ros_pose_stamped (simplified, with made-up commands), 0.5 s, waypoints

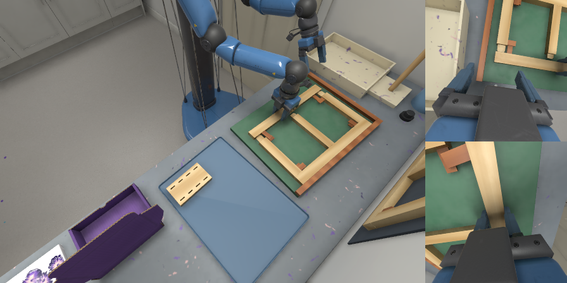R 542 -38 39, 0 -1 -100, -100 -1 0, 36. L 479 205 120, 56 0 -83, 0 -100 0, 94. Base. Camera 837 -570 776, -42 27 -86, 60 80 -4
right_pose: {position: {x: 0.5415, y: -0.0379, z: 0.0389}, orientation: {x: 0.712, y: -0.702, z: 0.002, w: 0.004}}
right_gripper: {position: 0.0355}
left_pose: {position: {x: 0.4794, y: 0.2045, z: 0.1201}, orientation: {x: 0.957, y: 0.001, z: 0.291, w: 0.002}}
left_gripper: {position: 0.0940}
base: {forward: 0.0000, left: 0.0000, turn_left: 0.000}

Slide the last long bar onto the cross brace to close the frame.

right_pose: {position: {x: 0.5547, y: -0.0379, z: 0.0395}, orientation: {x: 0.712, y: -0.702, z: 0.003, w: 0.002}}
right_gripper: {position: 0.0254}
left_pose: {position: {x: 0.4797, y: 0.2045, z: 0.1200}, orientation: {x: 0.957, y: 0.001, z: 0.291, w: 0.002}}
base: {forward: 0.0000, left: -0.0002, turn_left: 0.000}
